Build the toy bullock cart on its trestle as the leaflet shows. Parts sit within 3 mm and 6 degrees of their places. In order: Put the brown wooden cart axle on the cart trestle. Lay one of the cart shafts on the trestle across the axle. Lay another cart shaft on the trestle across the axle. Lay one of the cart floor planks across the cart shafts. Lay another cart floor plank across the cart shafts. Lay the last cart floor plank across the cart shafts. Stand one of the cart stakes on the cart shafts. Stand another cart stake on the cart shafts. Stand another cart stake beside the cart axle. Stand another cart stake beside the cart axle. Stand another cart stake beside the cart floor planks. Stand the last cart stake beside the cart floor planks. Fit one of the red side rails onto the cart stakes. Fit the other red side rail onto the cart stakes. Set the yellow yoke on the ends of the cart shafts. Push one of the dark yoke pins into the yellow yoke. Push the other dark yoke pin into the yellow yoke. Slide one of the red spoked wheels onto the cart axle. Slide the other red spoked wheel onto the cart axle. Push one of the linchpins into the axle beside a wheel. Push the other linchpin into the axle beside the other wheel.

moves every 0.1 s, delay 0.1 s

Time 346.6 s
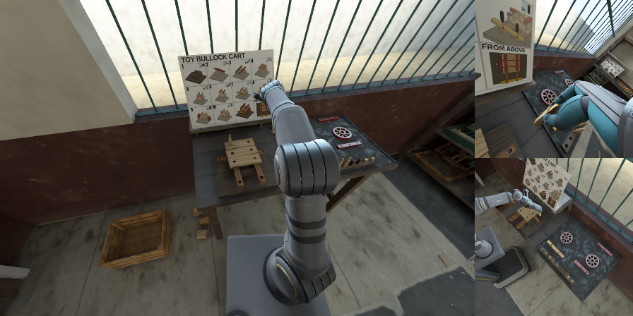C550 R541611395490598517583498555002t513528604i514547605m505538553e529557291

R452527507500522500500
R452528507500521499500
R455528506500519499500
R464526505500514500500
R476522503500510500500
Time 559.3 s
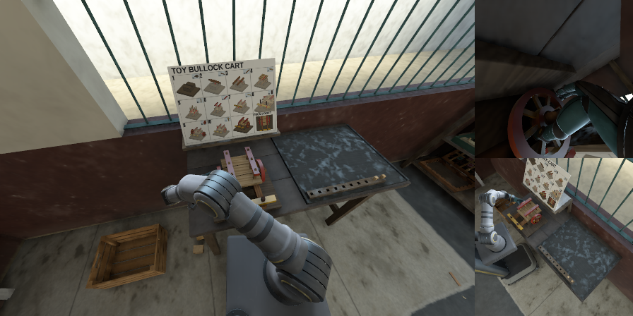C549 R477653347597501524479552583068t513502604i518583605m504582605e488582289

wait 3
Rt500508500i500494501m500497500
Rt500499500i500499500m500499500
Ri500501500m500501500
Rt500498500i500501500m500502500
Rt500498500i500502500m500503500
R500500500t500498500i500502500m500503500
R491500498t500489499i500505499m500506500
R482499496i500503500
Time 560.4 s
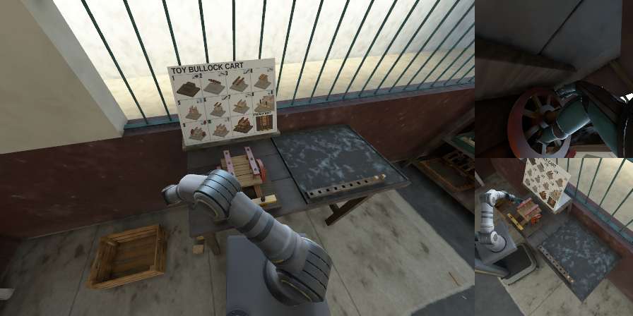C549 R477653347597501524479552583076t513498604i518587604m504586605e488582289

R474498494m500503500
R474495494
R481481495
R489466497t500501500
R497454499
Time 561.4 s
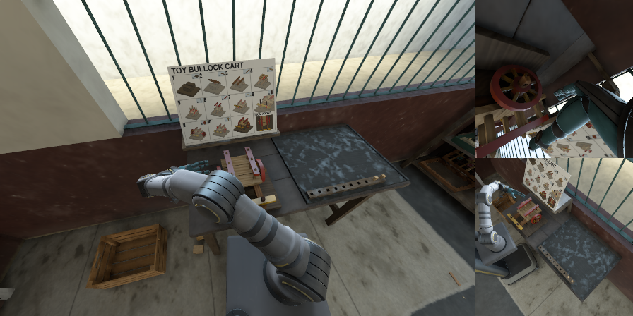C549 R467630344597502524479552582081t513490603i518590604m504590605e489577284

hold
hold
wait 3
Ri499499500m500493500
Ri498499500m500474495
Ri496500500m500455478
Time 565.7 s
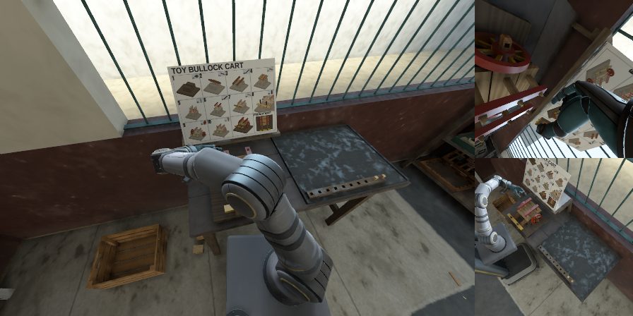C549 R484614352595526520472536589028t513511604i513566605m505536562e505559280

R555495532505505522500i500498500
R555496530505505522500t499500500i500497500
R554496527504504522500t500505499i500492499m500500499
R555496525504504522500t500501500i500498500m501500500
R555496524503505522500i500501500m500500501
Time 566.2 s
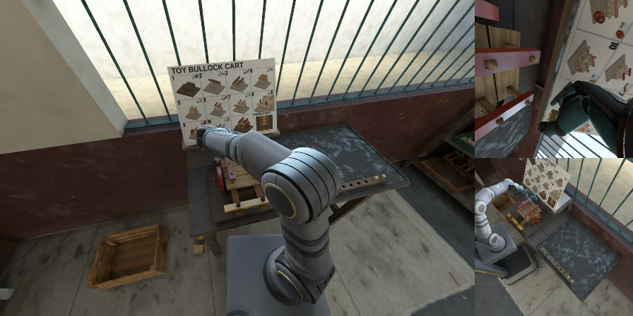C549 R508613365582555516469519593022t513515604i513561605m505536562e521552276

R556496523503505522500m500500501
R558497521502505522500
R561499520501504522500
R563501518501504522500
R565502517501504521500
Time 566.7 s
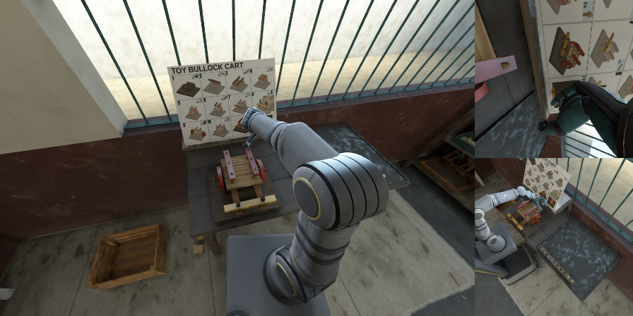C549 R530613374563577513472507596023t513514604i513564605m505536563e531549272

R566504514501504517500
R566506512500503513500
R565508509500502508500
R564511507
R564513503
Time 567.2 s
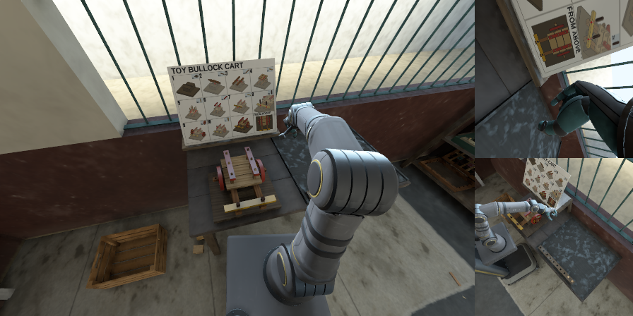C549 R559615380543590510477500597023t513514604i513564605m505536563e537550276

R564515501
R563516498
R563518496
R562520493
R561521490
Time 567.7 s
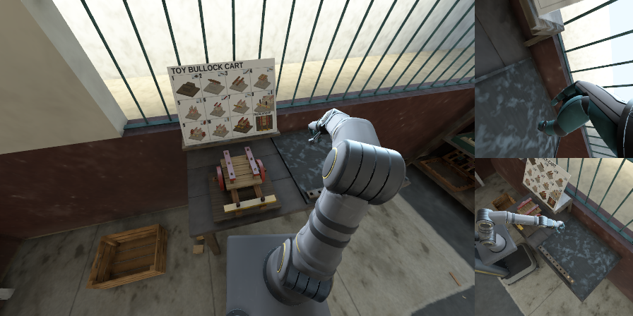C549 R587622380542590510477500597023t513514604i513564605m505536563e547553283

R560522488
R559523486
R558524485
R558524483
R557524481
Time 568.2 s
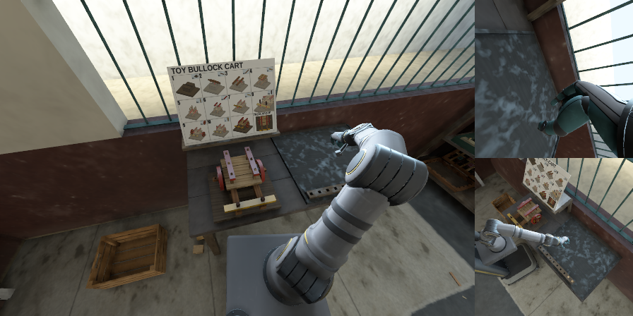C549 R614632375542590510477500597023t513514604i513564605m505536563e562559286

R557524479
R556524477
R555523475
R554523473
R553522472
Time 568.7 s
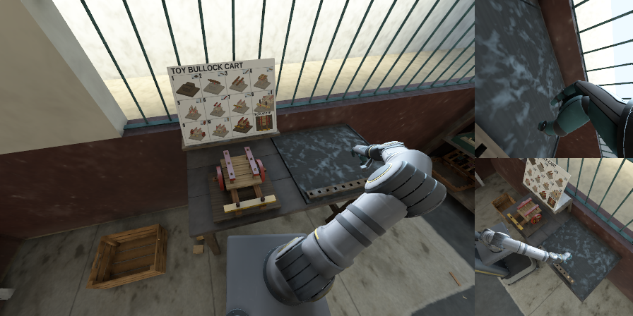C549 R642644364542590510477500597023t513514604i513564605m505536563e578569284

R551521472
R546520474
R536519479
R525517485
R513511492
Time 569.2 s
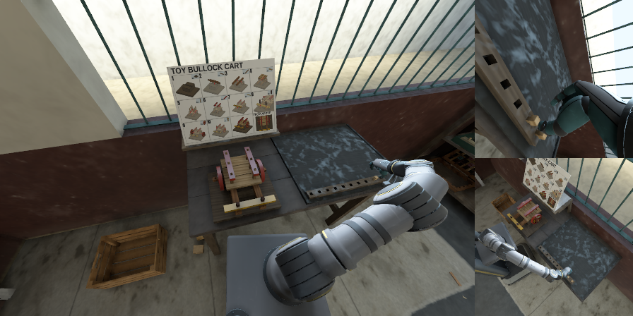C549 R662654352542590510476500597023t513514604i513564605m505536563e590583281

R505505497
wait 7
R499500500
hold
hold
R499499501
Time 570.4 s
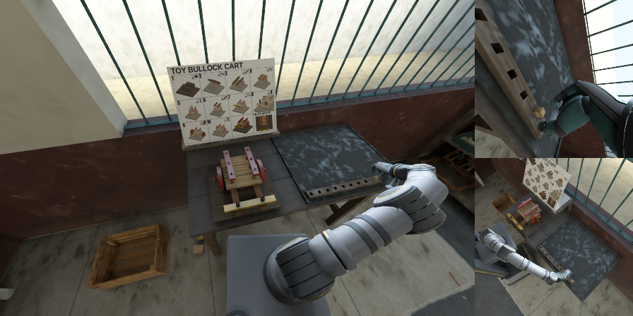C549 R664656351542590510477500597023t513514604i513564605m505536563e592586281

hold
hold
R500505500500499500500t500503500i500498500
R500510500500499501500t500505500i500496500
R500512499500498501500t500505500i500496500
R499510500t500505500i500496500
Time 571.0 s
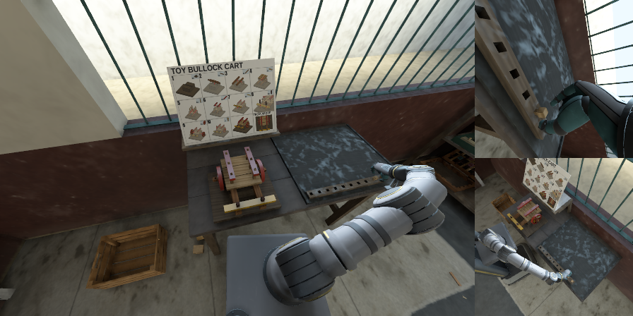C549 R664658351541590510476500597019t513517604i513561605m505536563e592587281

R499506500t500504500i500496500
Rt500504500i500496500
Rt500504500i500496500
Rt500504500i500496500
Rt500504500i500496500
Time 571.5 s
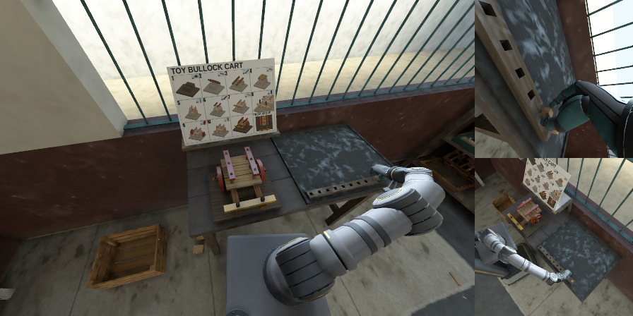C549 R664660351541591511475500597011t513523604i513556605m505536563e593589281

Rt500504500i500496500
Rt500504500i500496500
Rt499504500i500495500
Rt499504500i500495500
Rt500503499i500497499
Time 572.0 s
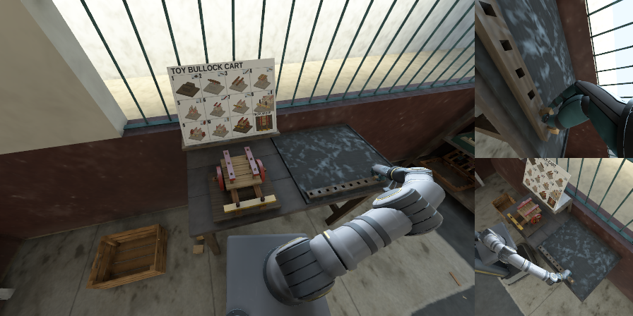C549 R664660351541591511475500597005t513527605i513552606m505536563e593589281

Rt501508497i501493497m500500498
R500499500t502513495i502488495m500500497
R500493500i502488495
R500486500t501513496i502487496m500500497
R500481501m500500497
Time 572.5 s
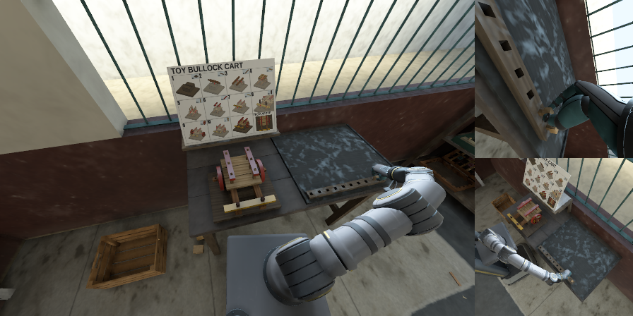C549 R664659351541591511475500597002t513529604i513550605m505537560e593589281

R500481501
R499487500m500500497
hold
R500498500
Rt502513496i502488495m500500498
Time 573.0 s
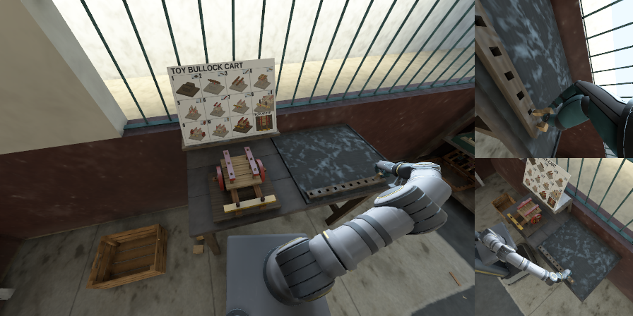C549 R664653351541591511475500597002t513528604i513550605m505537556e592586281

hold
R499497501
R497485501m500500498
R493471503
R483459508
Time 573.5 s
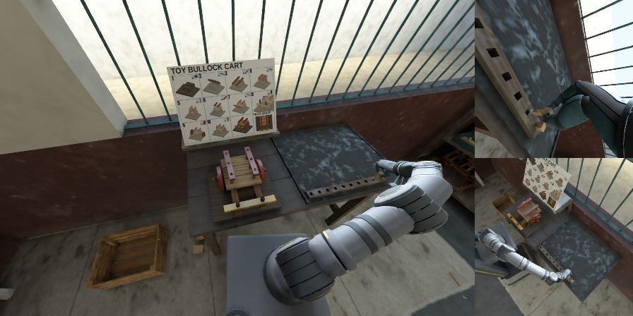C549 R664650351541591511475500597002t513528604i513550605m505537554e591585281

R471455513
R458459518
R449467521
R444473522500500501500
R442476522
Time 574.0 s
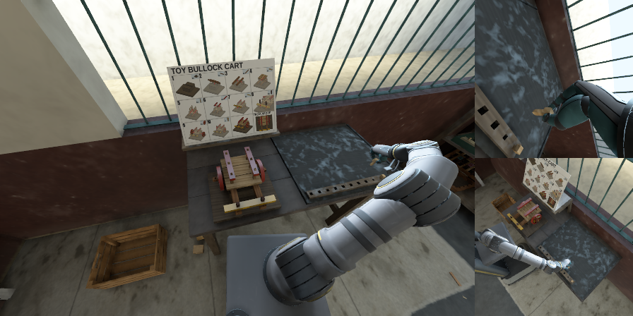C549 R648633358541590511475500597002t513528604i513550605m505537553e581570280

R442476522
R441477521
R441477520
R441477519
R441476518
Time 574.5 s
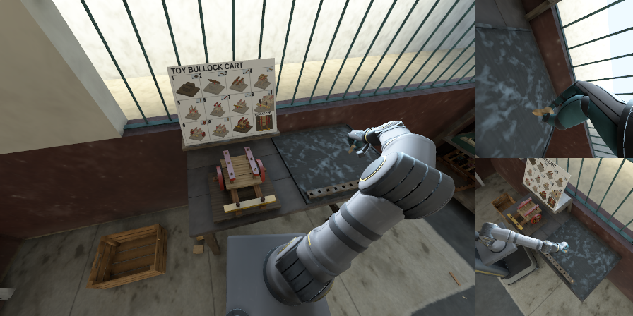C549 R622622367541591511475499597002t513528604i513550605m505537553e565558280

R441476517
R440477515
R440477514
R439478512
R439478509
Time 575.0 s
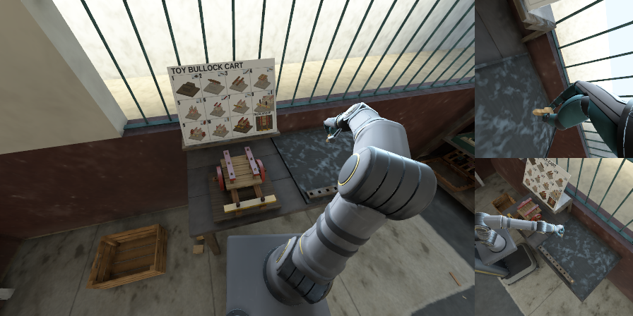C549 R595612374541591511475499597002t513528604i513550605m505537553e551552277

R438480506
R438481504
R437482501
R436483498
R436484495
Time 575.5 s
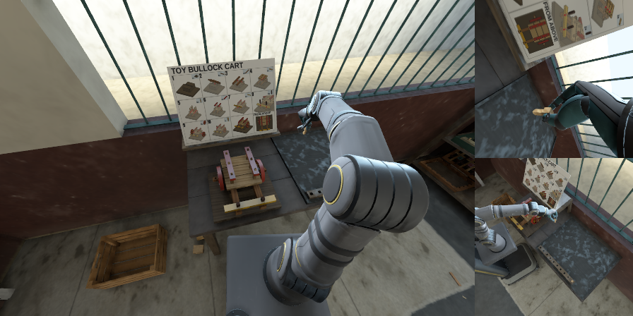C549 R570604376541591511475499597002t513528604i513550605m505537553e541548271

R437485492
R437486490
R437488487
R438489484
R439490481
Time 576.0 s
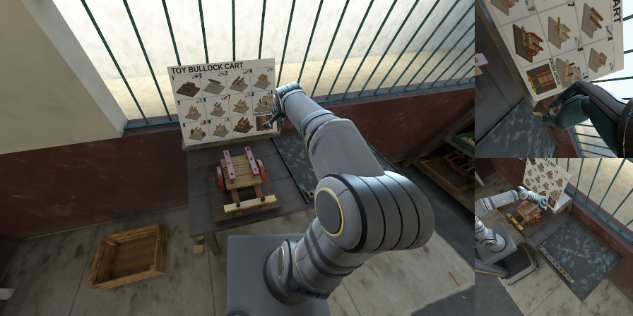C549 R538597372541591511475499597002t513528604i513550605m505537553e536547265

R439491479
R439492477500500500500
R440493475
R441493474501500500500
R442493473
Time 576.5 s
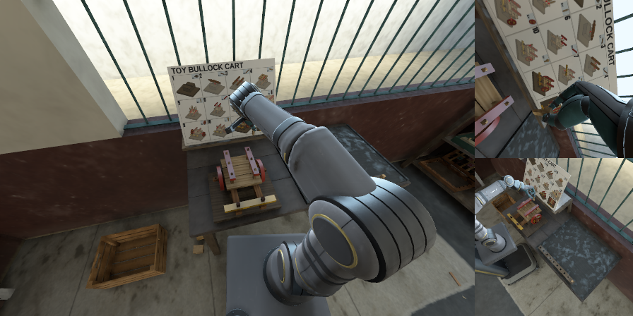C549 R510593362541590512475499597002t513528604i513550605m505537553e533547260

R442494472501501500500
R442498471
R443504471
R449518473501500501500
R456532476
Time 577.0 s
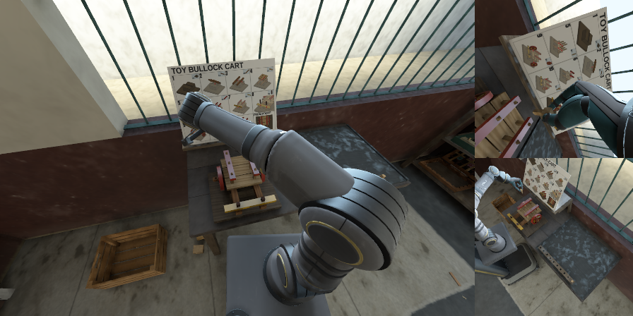C549 R484592349541590513476498597002t513528604i513550605m505537553e531547263

R468547482501500500500
R480557489501501500500
R491563495
R497564498
R500560500501500501500
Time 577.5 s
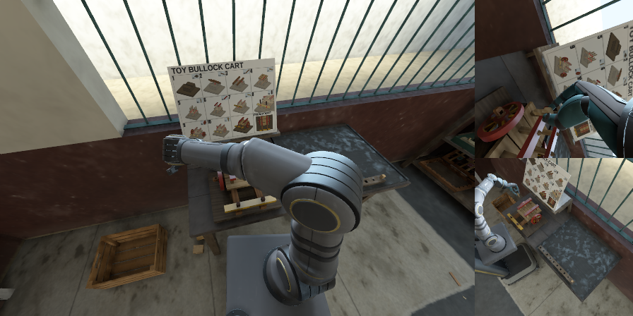C549 R473612343542590514477496597002t513528604i513550605m505537553e527549272

R501553500
R501541500
R502529500e495507516
R501517500
hold
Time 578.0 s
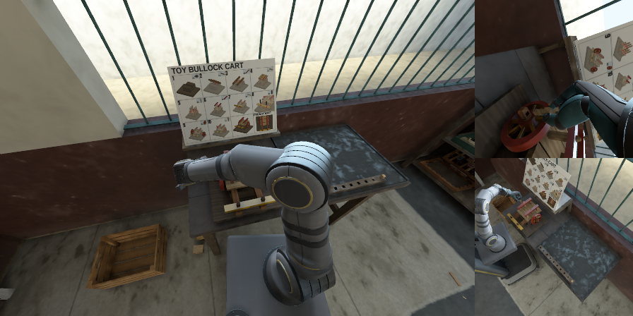C549 R472635342541590515477495597002t513528604i513550605m505537553e523553281

R501501501
hold
hold
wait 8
R502500500
hold
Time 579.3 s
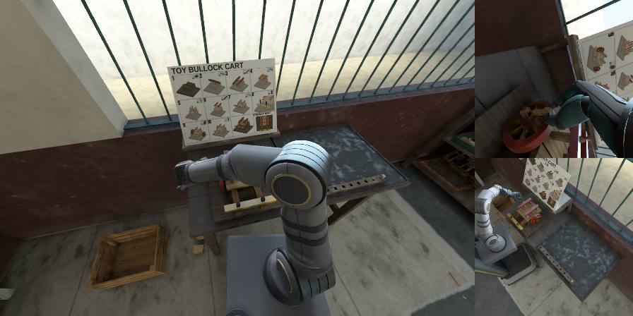C549 R472636342541590515477495597002t513528604i513550605m505537553e523553282

hold
hold
R502501501499499499500
R503502501499498498500
R503504501498498498500
R503504501498498498500
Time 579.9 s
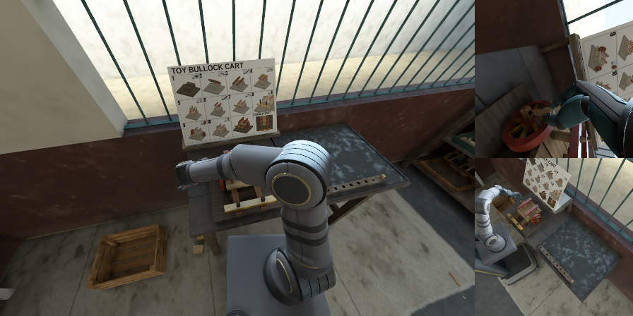C549 R473637342542590514475496597002t513528604i513550605m505537553e523553282

R503504501
R502503500
R501503500
R500503500
R501503501
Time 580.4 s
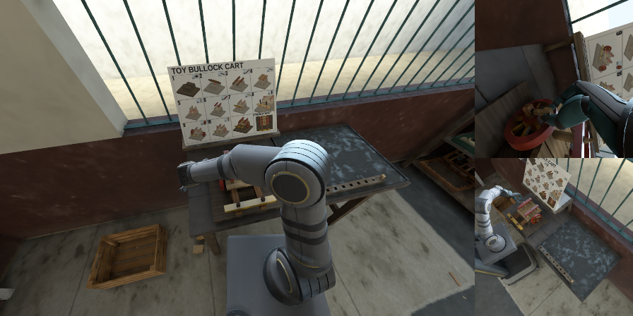C549 R474639342543589514474498597002t513528604i513550605m505537553e523554283

R501504501
R501504500
R501504500
R501503500
hold
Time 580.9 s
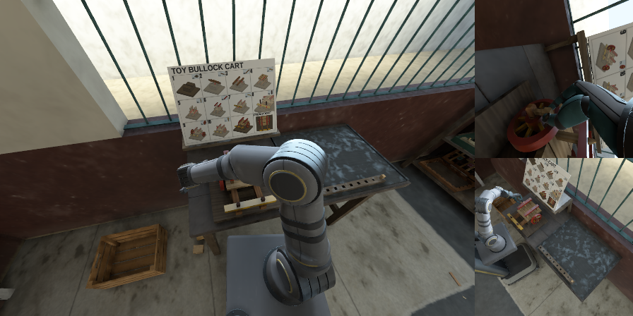C549 R474641342543589514474498597002t513528604i513550605m505537553e522554284

hold
hold
R500503501499499499500
R500507501498499498500
R500509501
R501509501
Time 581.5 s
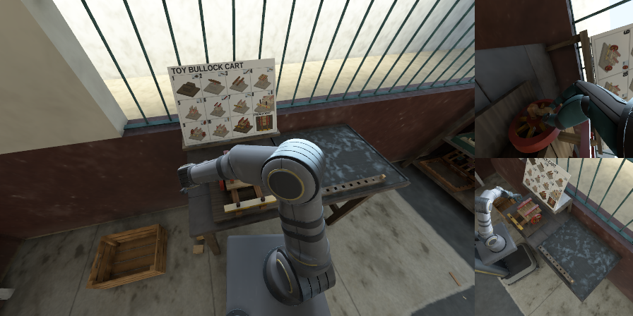C549 R474642343543589513474498596002t513528604i513550605m505537553e522555285

R501508500499500500500
R501507500
hold
hold
hold
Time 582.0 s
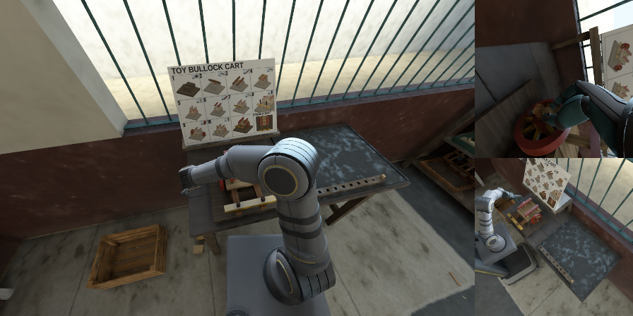C549 R474646343545589512473501596002t513528604i513550605m505537553e521556287

Rt501510497i502491497m500501500
Rt500503499i500497499m500501500
Rt500499500i500501500m500499500
Rt500498500m500499500
Rt500498500i500502500
R501498500t500498500i500502500
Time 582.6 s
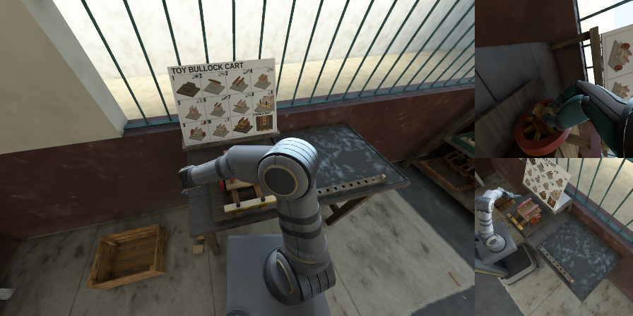C549 R474646343545589512473501596005t513527604i513552605m505537553e521556287

R501487500t500494500i500506500m500500501
R501472500t500489500i500511500m500498503
R504456501500502501500m500500505
R509446502500504502500i500507500m500500507
R519443504501508504500m500501506
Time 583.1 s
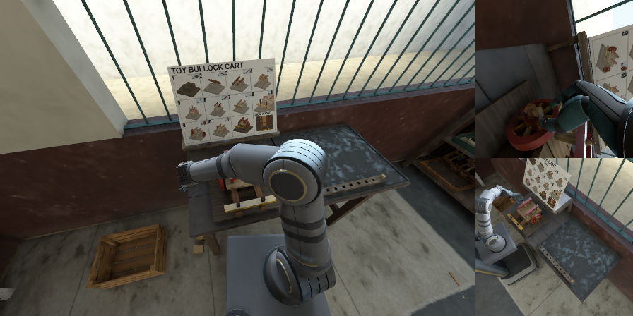C549 R474638342544589512474500596018t513518605i513561605m505535556e523554283

R531447505501510504500
R545458506501512505500t500499500
R556470507501513505500
R563482507501515506500m500500501
R566490507502516506500
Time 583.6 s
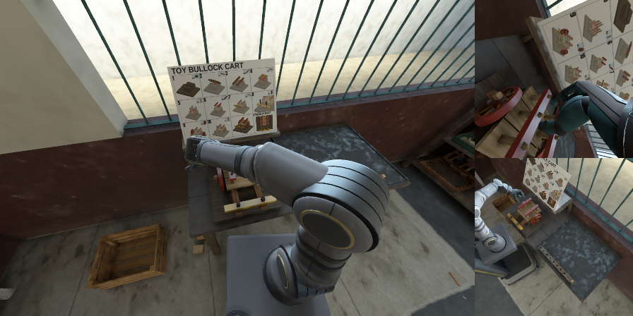C549 R488617344539592507488498599023t513515604i513564605m505536562e530548265

R567494506502516507500
R567496505502516506500
R567496504502517507500
R566496503503518507500
R567497503503518507500
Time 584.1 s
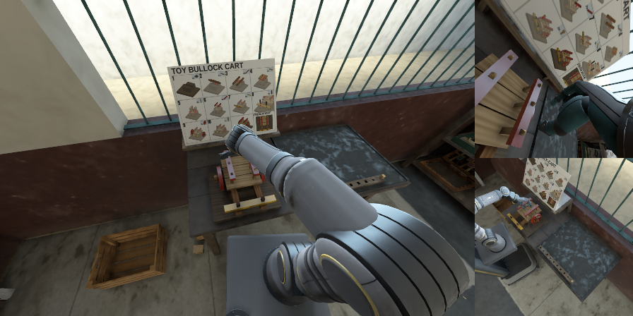C549 R518614347530595501514495599023t513515604i513564605m505536562e533547251

R567498502503518506500
R567500502503518506500
R567501502504518506500
R567503503504518507500
R567505503504519507500
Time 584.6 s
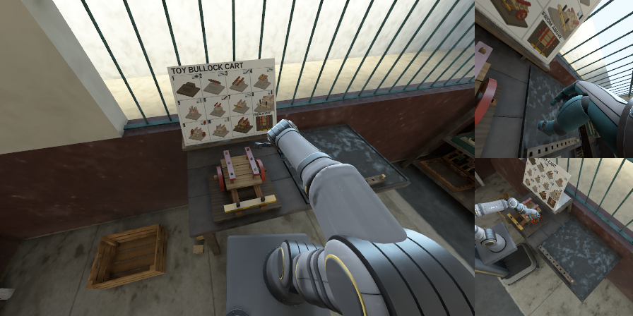C549 R547613347519598499541493591023t513515604i513564605m505536562e533548247

R566506503504519506500
R566508502505519506500
R566510503505518506500
R566511503505518506500
R565513503505517505500
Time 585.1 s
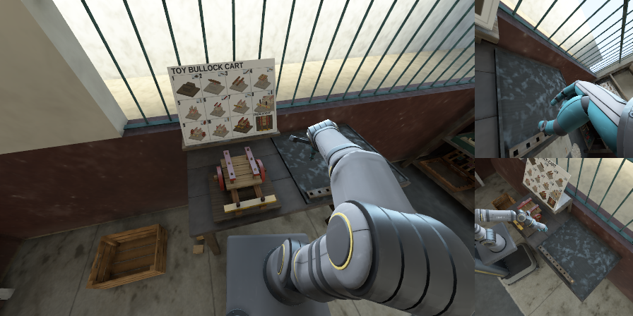C549 R576616348508600502566493575023t513515604i513564605m505536562e536547255

R565514503505517505500
R564516504505517505500
R564518505505517505500
R563520505506516504500
R563522505506515503500
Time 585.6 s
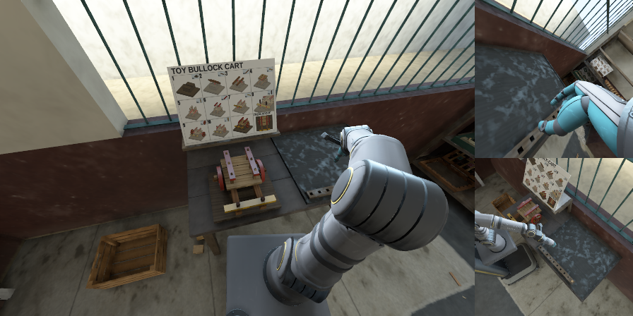C549 R605623350500600508584496554023t513515604i513564605m505536562e544548269

R562523505505515503500
R561524505505514503500
R560524505505513503500
R560525505505512503500
R560525504504509502500
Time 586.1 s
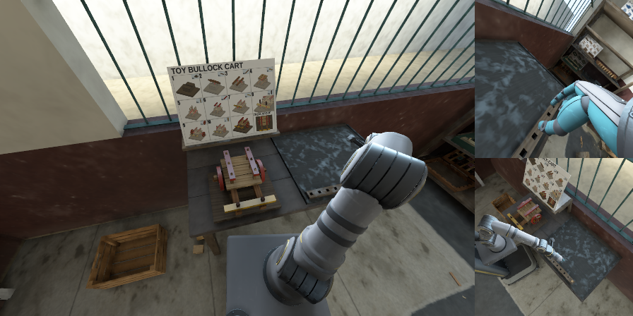C549 R630632351497599515594497535023t513515604i513564605m505536562e558556284

R560525504503506501500
R560525503
R560525503501501500500
R557525502
R551525502
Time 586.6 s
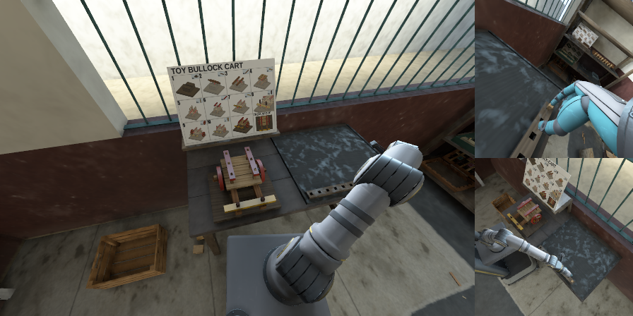C549 R657643352496598519597499524023t513515604i513564605m505536562e577573291

R536526501
R521525501
R508518502
hold
hold
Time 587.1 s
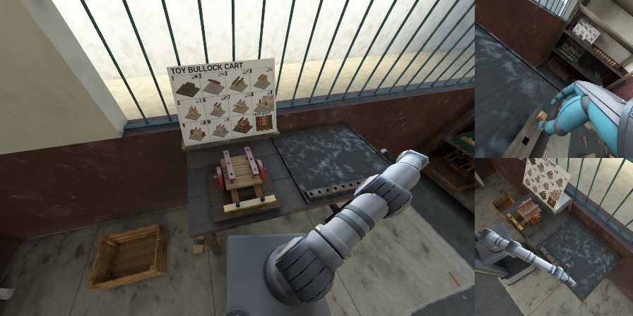C549 R675655352496598519597499524023t513515604i513564605m505536562e588593292

hold
hold
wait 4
R499499500
hold
hold
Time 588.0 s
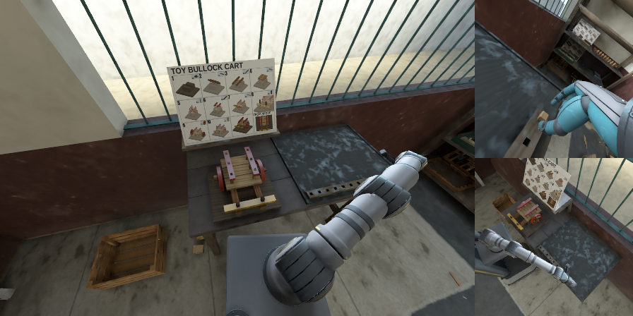C549 R675655353496598520597499524023t513515604i513564605m505536562e588593292

R499500500
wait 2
R499505500t500503500i500498500
R499511500t500505500i500495500
R499514500
R500512500t500505500i500495500
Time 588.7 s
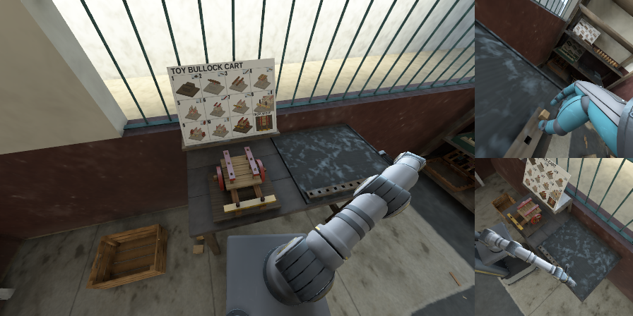C549 R675656352496598520597499524022t513516604i513563605m505536562e588593292

Rt500504500i500495500
R500502500t500504500
Rt500504500i500495500
Rt500504500i500495500
Rt500504500i500495500
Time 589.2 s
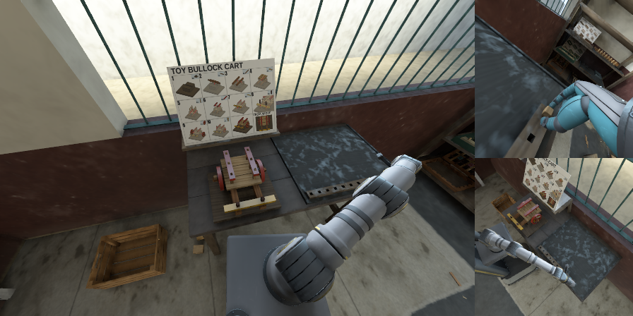C549 R675660352496598520597499524012t513522605i513556605m505536562e589595292

Rt499504500i500495500
Rt499504500i500495500
Rt500505500i501495500
Rt501504498i501495498
Rt501509497i502491496m500500498
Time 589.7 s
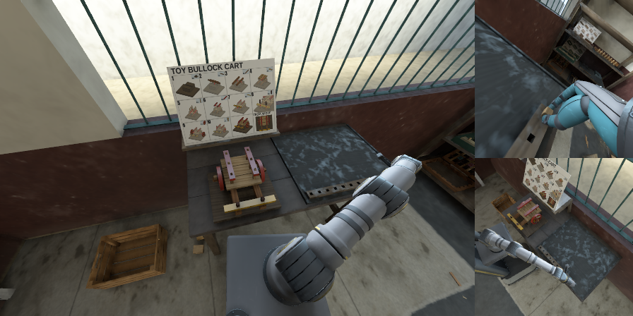C549 R675660352496598520597499524004t513526605i513550606m505536562e589595292

Rt501513495i502487494m500500497
R499499500
R499493500t501513496m500500497
R499486500m500500497
R500481500
